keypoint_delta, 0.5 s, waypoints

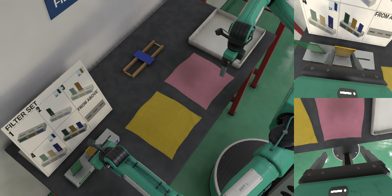R 362 1061 884, 0 100 0, 59 0 81, 110. L -228 1186 525, -57 71 42, 60 0 80, 50. Base. Camera 1267, 0 83 56, 100 0 0

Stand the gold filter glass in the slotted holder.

R501500500499500500499500500 L501508500494499492505499508 B500500500
